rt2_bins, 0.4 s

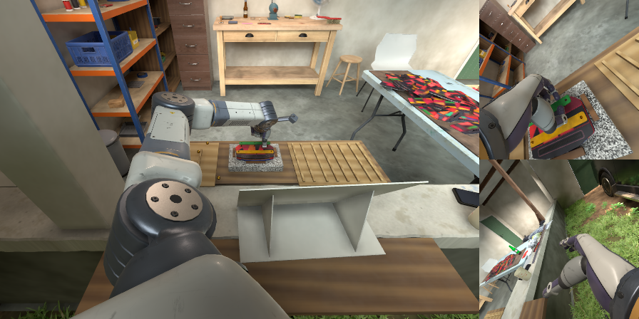R 496 -313 282, 69 66 -30, 69 -72 -1, 96, tips 15 -12 123, 21 106 124, 4 106 125, -13 107 122, -28 104 102. L 519 680 60, 0 -2 -100, -45 -89 2, 6, tips 18 -31 107, 18 -60 108, 6 -45 63, -10 -43 56, -22 -42 51. Base. Head 62 41. Camera 89 75 618, 35 67 -66, 89 -46 0

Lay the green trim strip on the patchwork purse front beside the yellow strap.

0 128 128 128 128 128 128 0 128 128 128 128 128 128 128 128 128 128 128 128 128 128 128 128 128 121 128 128 128 255 128 128 128 128 128 128 128 128 128 128 128 128 128 128 128 128 128 128 128 128
